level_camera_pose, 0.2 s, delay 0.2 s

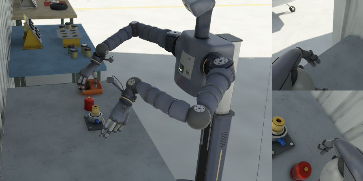R -230 831 1818, 0 100 0, -73 0 -68, 74, tips 15 2 124, 24 91 125, 6 91 125, -10 40 66, -21 39 60. L -100 777 1287, -49 87 3, 7 1 100, 61, tips 15 -9 124, 24 -85 125, 7 -85 125, -10 -41 66, -21 -39 60. Base. Camera 962, 2 42 91, 100 -4 0
R442708705500600500427500432074t500500500i500500500m500500500r500500500l500500500 L475694572451587503507501600061t500500500i500500500m500500500r500500500l500500500 B500500500

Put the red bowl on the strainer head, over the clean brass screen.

R442711704500600500433500426075
